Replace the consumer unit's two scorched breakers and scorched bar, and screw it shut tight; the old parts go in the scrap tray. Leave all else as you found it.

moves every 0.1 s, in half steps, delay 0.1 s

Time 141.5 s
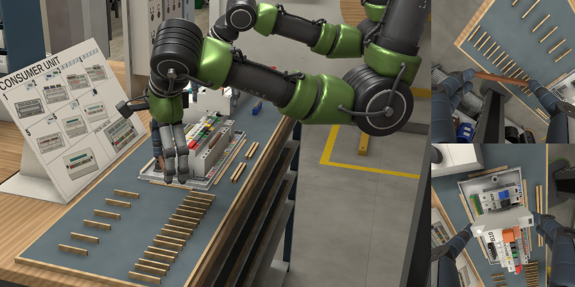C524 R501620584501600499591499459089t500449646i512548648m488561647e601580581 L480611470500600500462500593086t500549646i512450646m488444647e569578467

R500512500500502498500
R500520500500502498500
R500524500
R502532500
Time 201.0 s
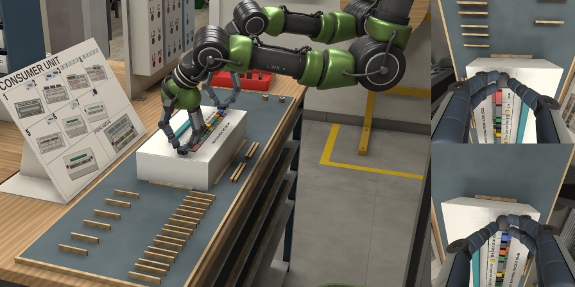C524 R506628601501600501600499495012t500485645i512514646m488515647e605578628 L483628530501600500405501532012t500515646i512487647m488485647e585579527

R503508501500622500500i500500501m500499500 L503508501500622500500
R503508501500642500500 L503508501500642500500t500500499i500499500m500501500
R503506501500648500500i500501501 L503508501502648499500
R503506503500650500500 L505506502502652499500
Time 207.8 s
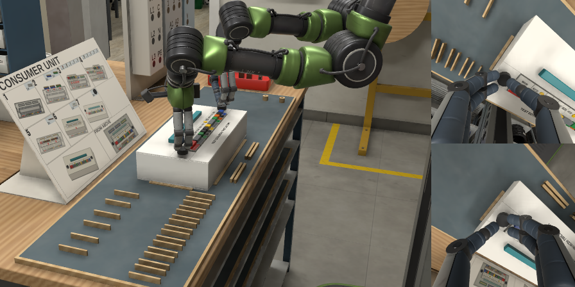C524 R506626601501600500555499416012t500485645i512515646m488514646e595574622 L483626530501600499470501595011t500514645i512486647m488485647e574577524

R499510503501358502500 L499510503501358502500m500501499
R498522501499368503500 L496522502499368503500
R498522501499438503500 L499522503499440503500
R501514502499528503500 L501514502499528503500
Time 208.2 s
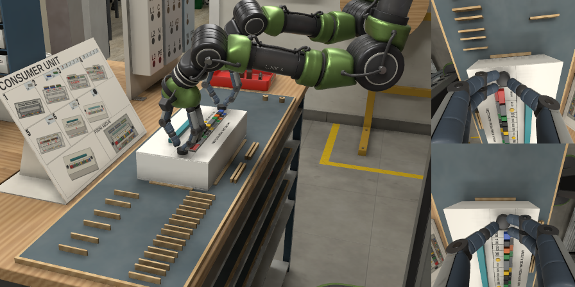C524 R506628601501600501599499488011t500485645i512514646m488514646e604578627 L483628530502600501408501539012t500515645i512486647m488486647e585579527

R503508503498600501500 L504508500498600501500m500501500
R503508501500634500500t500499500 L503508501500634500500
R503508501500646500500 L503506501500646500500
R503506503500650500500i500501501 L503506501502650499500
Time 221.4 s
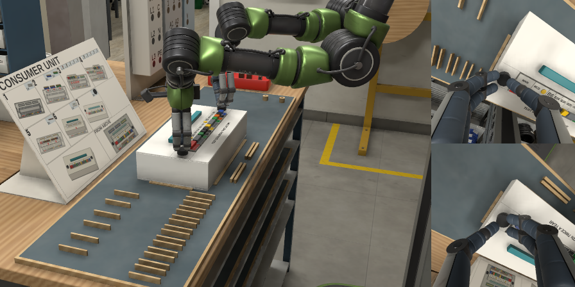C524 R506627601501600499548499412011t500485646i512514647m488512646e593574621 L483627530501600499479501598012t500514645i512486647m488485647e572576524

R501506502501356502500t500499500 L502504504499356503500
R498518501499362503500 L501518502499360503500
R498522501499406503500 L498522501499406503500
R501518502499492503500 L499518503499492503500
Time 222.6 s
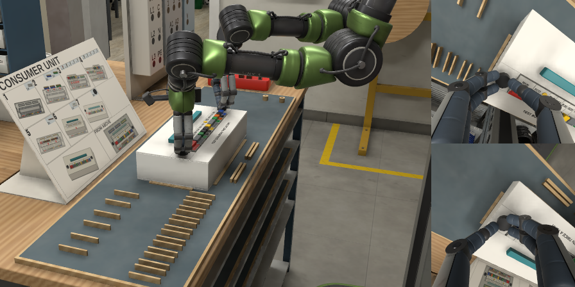C524 R506629601499600498530499405013t500484645i512514646m488514647e591573620 L483629530499600499498501600013t500516645i512486647m488487646e570575524

R501482502502440499500t500501500 L503480501501440497500
R503482501502380499500m500499500 L503480501502380499500
R505486502502360499500 L506486504502360499500
R505494502501354502500 L506492504501354502500
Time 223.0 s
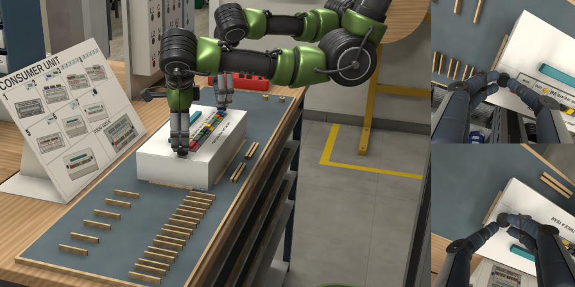C524 R505627601500600499540499408012t500485645i512515647m488514647e592573620 L483627530500600499487501599012t500515645i512486647m488486646e571576524

R503500503501354502500 L503500503501356502500t500501500
R501514502499360503500 L500514500499360503500
R498522501499378503500t500499500 L498522501499378503500
R498520501499456503500 L498520501499456503500
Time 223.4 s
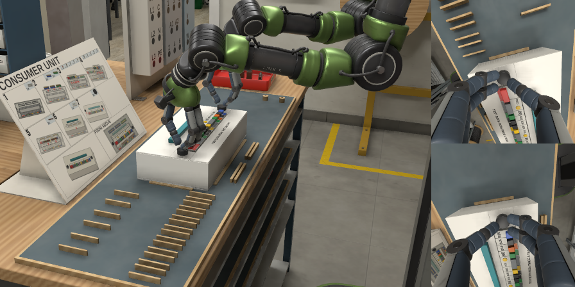C524 R506627601501600501596499472012t500485645i512515647m488514647e603577627 L483627530501600500415501553012t500515645i512486647m488486646e584579526

R501512502499544503500 L501512502499544503500
R505510502500610500500i500499500m500499499 L503508501500608500500
R503508501500638500500 L503506501500636500500
R501506502500648500500t500501500 L503506501500648500500m500500501
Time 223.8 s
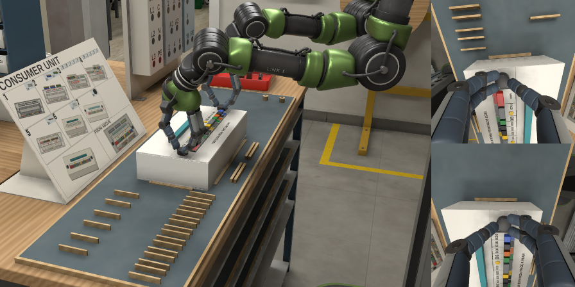C524 R506629601500600500595500470013t500484645i512514647m488514647e603577627 L483629530500600500416500555013t500516645i512486647m488486646e584579526

R502506504500650500500 L503506503500652500500
R503504503502650499500 L505504502502652499500t500499501
R503502503502644499500 L505502502501644497500
R503494501504570498500m500498500 L503492501503570497500
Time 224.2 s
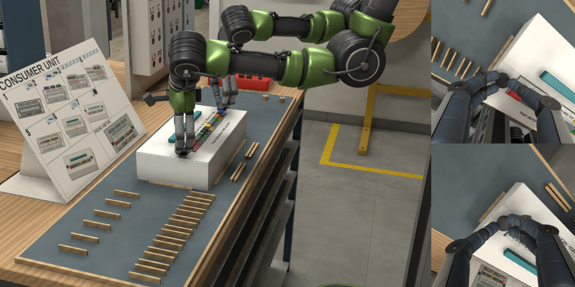C524 R506629601499600499538499408013t500485645i512515647m488515646e592573621 L483629530499600499489501599013t500516645i512486647m488487646e571576524

R501482502502474499500t500501501 L503482501501474497500t500498500m500499501
R503480501502398499500 L502480499502398499500
R505484502502366499500i500498499 L505484502500364500500
R506490504502356499500i500499499m500501500 L506490504501356502500
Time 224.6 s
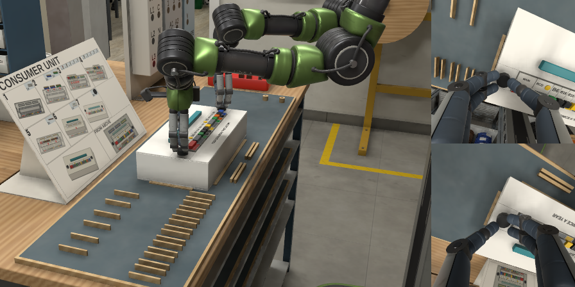C524 R505628601500600499532499405012t500485646i512514647m488513646e591573620 L483628530500600499495501600012t500515646i512486647m488486647e570575524

R503496503500354500500t500500499m500501500 L503496503501354502500t500501500m500501500
R501508502499356503500i500501500 L501508502501358502500
R498522501499362503500 L498520501501362502500
R498524501499422503500 L499522503499422503500
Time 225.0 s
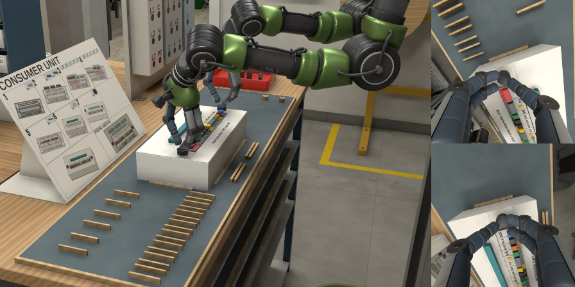C524 R506627601501600500593499464011t500486645i512513646m488514646e602577626 L483627530501600500420501560012t500515646i512486647m488486647e583579526

R498516501499510503500 L499514503499510503500
R503508501498588501500 L503508501498588501500m500500499
R503508501498630501500t500499501 L503508501500628500500t500500499m500500499
R503506501500644500500 L503506501500642500500
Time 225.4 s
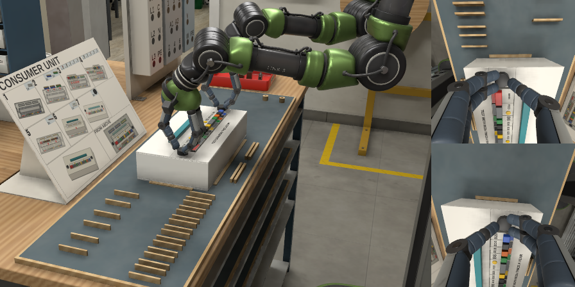C524 R506629601500600500598500478012t500485645i512514646m488515646e604577627 L483629530500600500412501548013t500516646i512486647m488487647e584579527

R503506503502650499500i500500501 L503504501503642501500t500499499
R503504503502648499500t500499501m500498501 L503500501503626501500t500498500
R503500503502644499500 L503492501502596499500m500499501
R503498503502620499500m500498500 L503486501502562499500
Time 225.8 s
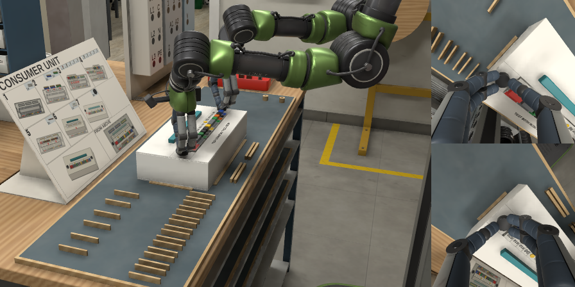C524 R506629601499600499546499411012t500485645i512514647m488515647e594574621 L483629530499600500475500597013t500516645i512486647m488487646e574576524

R503498503504574498500 L503488501501532497500
R504498505501534497500m500498499
Ri500499500m500499499 L503496503500504500500
R506500504m500500499 L503496503t500501500
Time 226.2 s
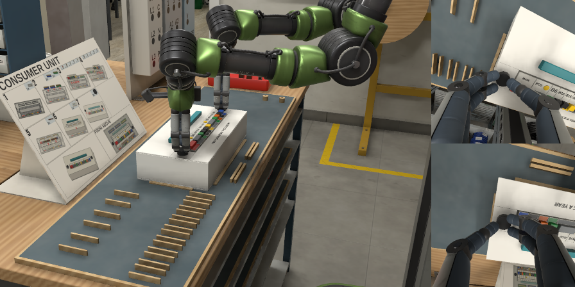C524 R506629601499600500496500400012t500484646i512514647m488513647e586570618 L483628530500600500502500600012t500514645i512486647m488485647e569575524

R505500502502502499500m500501500
hold
R503500501
Rt500500499
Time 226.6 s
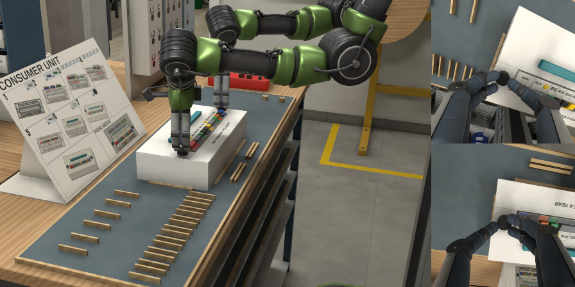C524 R506629601500600500494500400013t500484646i512515647m488514646e585570618 L483628530500600500502500600013t500515645i512486647m488485647e569575524

R503496501500480500500t500501499i500498499 L503496501500496500500
R501488502498438501500 L503492501500486500500
R501484502498396501500 L503490501500460500500
R501484502500370500500i500500499 L503492501498418501500
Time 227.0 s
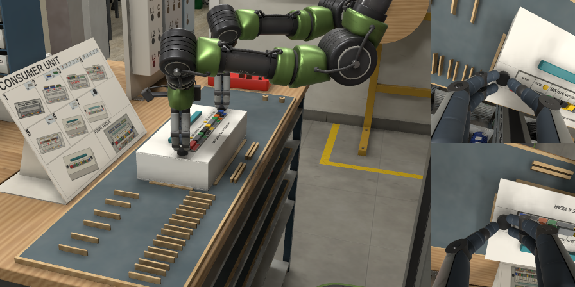C524 R506628601500600500507500400012t500485645i512513647m488514647e587571618 L483627530500600500500500600013t500515645i512486647m488485647e569575524

R503492501501358502500i500501500 L503496501498380501500
R503496501501354502500 L503496503500360500500
R503504501499356503500 L501502502501356502500
R500514500499360503500 L500514500499360503500
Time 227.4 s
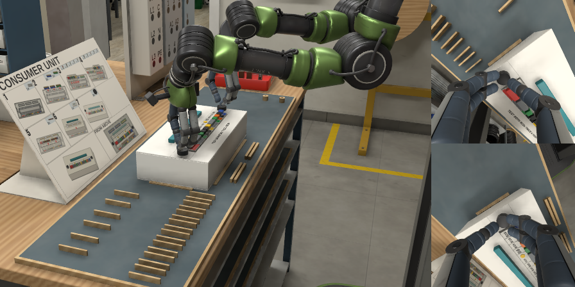C524 R506627601501600500578499438012t500485645i512514646m488514647e599576624 L483627530501600499442501582013t500515645i512486647m488485647e579578525

R498522501497390503500 L498522501500390504500
R498518501499474503500 L499518503500474504500
R501510502499558503500 L501510502499558503500
R503508501498616501500t500499501 L503506501498616501500m500501500
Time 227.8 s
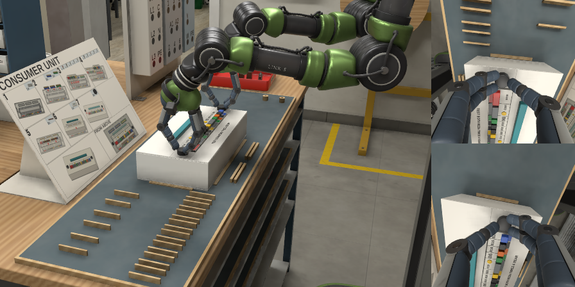C524 R506629601500600500600500497011t500486645i512514646m488515647e605578628 L483629530500600500405500531013t500515645i512486647m488485647e586579527

R503506501500640500500m500499500 L503506501500638500500
R501506502500648500500 L501504502502644499500
R503504503502650499500 L503502501502636499500
R503502503502646499500t500499501 L503494501502608499500
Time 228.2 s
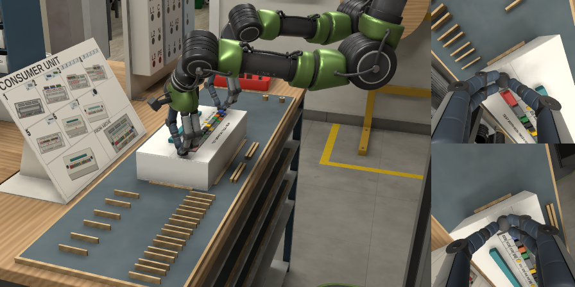C524 R506629601500600499571499430012t500485645i512514646m488515647e598575623 L483629530500600499450501587013t500516645i512486647m488487646e578577525

R503496503502626499500m500498500 L503488501502574499500t500499501m500499501
R503488503504548498500t500499501 L503482501502532499500
R503480501502462499500i500500501 L503482503502494499500t500498500
R503482501502394499500 L503486503500440500500t500499500
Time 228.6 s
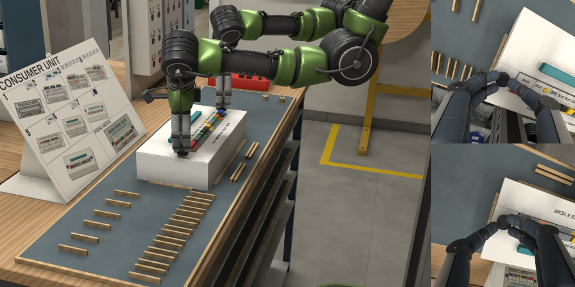C524 R506629601500600499509499400013t500484646i512515646m488514647e588571619 L483628530500600500498500600013t500515646i512486647m488486647e570575524

R505488502500366500500t500501499m500501500 L505492502500394500500
R505494502501356502500i500499500m500501500 L505496502500366500500
R503500501501354502500 L503498501501356502500t500501500
R498510501499358503500 L498510501499358503500
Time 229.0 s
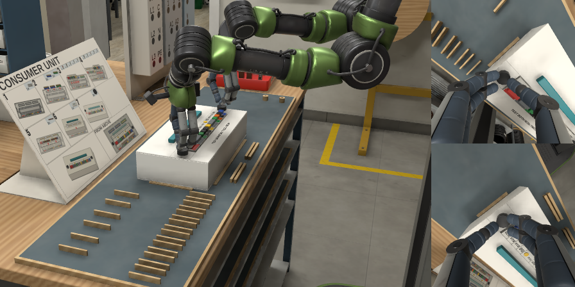C524 R506627601501600500572499431012t500485646i512514647m488514647e598576623 L483627530501600500449501586012t500515646i512486647m488485647e578578525

R497522499499368503500 L496520500499368503500
R498520501497440503500 L496520502499438503500
R501512502499528503500 L501512502499528503500
R503508503498600501500 L503506501499600503500
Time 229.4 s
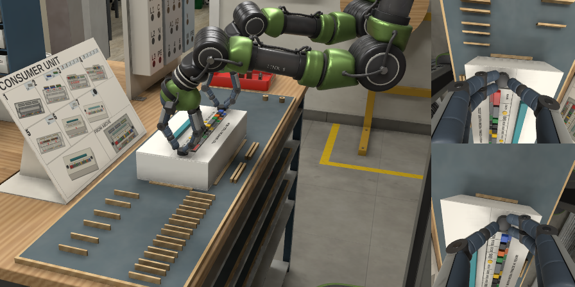C524 R506629601500600501600500498012t500486645i512514647m488514647e605578628 L483629530501600501404501529013t500515646i512486647m488485647e585579527

R503508501500634500500 L503506501501634502500m500501500
R501506502500646500500i500500499 L503504501501642502500
R502506504502650499500m500498499 L503504501502642499500t500498499m500501499
R503502503502648499500 L503498501502620499500
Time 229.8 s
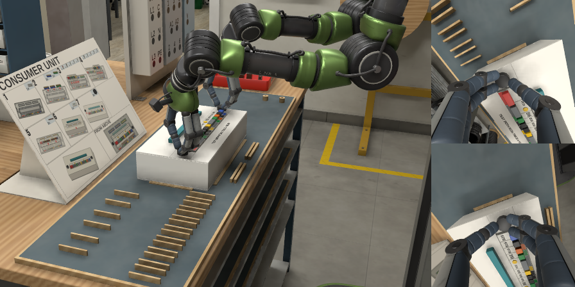C524 R506629601500600499577499436013t500484645i512514647m488515647e599576624 L483629530500600499443501582014t500517646i512486647m488486647e579578525

R503498501502642499500t500501501i500501500m500497499 L503488501502588499500t500497499
R500488500503582501500 L501482502t500496499
R496478500503496501500m500495499 L500482500502512499500
R501480502502448499500t500503499 L501486502502492499500t500499500m500499501
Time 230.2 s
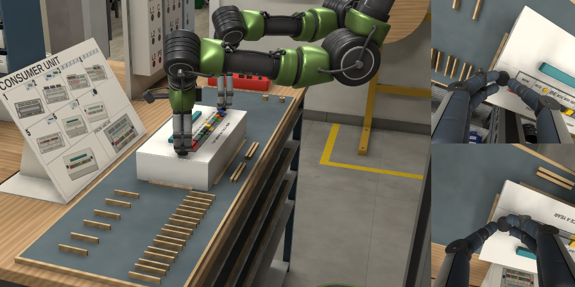C524 R506629601500600499510499401015t500483646i512514646m488516647e588571619 L483628530500600500497500600012t500515645i512485647m488487646e570575524

R503484503502454499500t500501499m500499500 Lt500501501
R506492504501480502500m500501500
L505496502t500501500
hold
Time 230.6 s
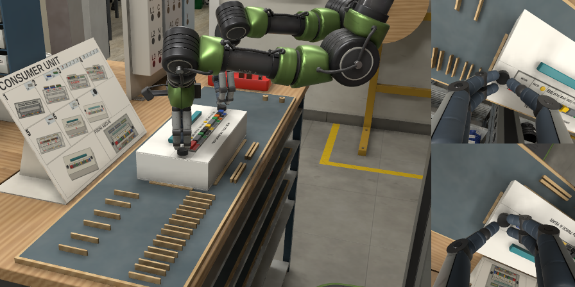C524 R506626601500600500533500406011t500485645i512514646m488513646e591573620 L483626530500600500493500600012t500515646i512486647m488486647e570575524

R500500500500500500500
R500498500
R503498501500498500500t500494500i500505500m500506500 L503498501498498501500t500505500i500496500m500496500
R503498501500488500500t500491500i500509500m500509500 L503498501498488501500t500509500i500491500m500491500
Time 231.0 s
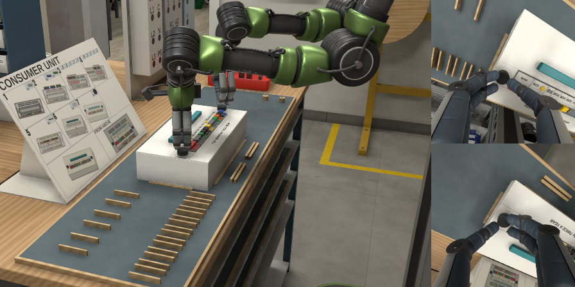C524 R506627601500600500534500406012t500485645i512514646m488514646e591573620 L483627530500600501493499600012t500515645i512486647m488486647e570575524

R503500501500472500500 L503500501500474500500i500492500
R503502501500446500500t500495500 L503502501500448500500m500494500
R503502501500420500500 L502502499500424500500
R503502501500398500500 L500500500498402501500
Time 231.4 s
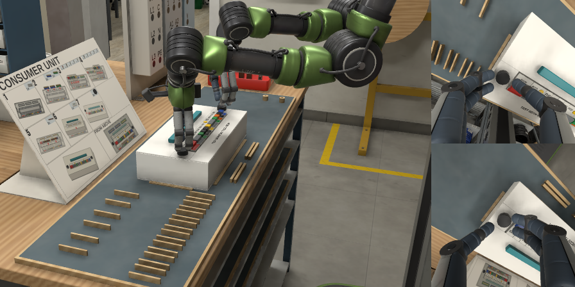C524 R506627601500600500548500412028t500477645i512522646m488522646e593574621 L483627530500600500479500598028t500523645i512478647m488478647e573576524

R502500499498388501500 L501500502498390501500
R503500501498382501500 L503500503499384503500
R501504502499386503500 L503502501499388503500
R499512503499408503500 L501510502500412504500
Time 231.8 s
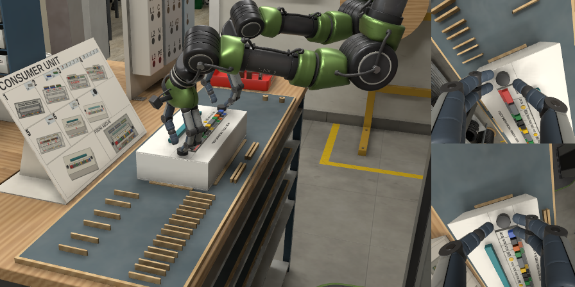C524 R506627601501600500591499459030t500476645i512523646m488523646e602577626 L483627530501600500425501566030t500524645i512477647m488477647e582578526

R501520502499436503500 L498520501499442503500
R500520500499464503500 L500522500501466502500
R502516499498480501500 L500516500500482500500
R502508499498490501500 L503508501
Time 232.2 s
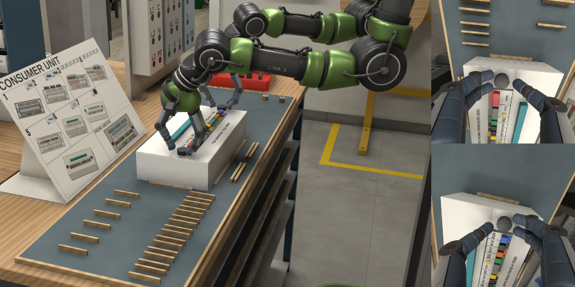C524 R506630601500600501600500503030t500476645i512523646m488523646e605578629 L483630530500600500404500529030t500524645i512477647m488477647e586579527

hold
hold
hold
Rt500501500 Lt500499500i500502500m500502500
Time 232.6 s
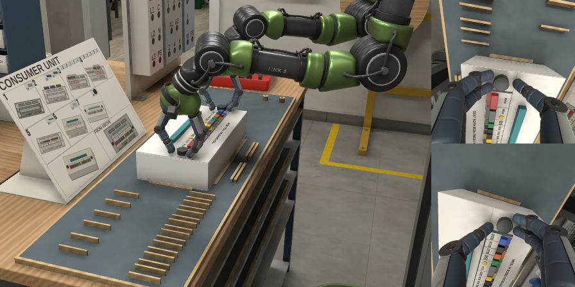C524 R506631601500600500600500508030t500476645i512523646m488523646e606578629 L483631530500600500403500526030t500524645i512477647m488477647e586579527

Rt500505500i500492500m500496500 Lt500495500i500506500m500506500
Ri500491500
Rt500505500i500496500 Lt500495500i500506500m500506500
Rt500505500i500499500m500496500 Lt500495500i500505499m500501499
Rt500504500i500501500m500496500 Lt500497499m500504499
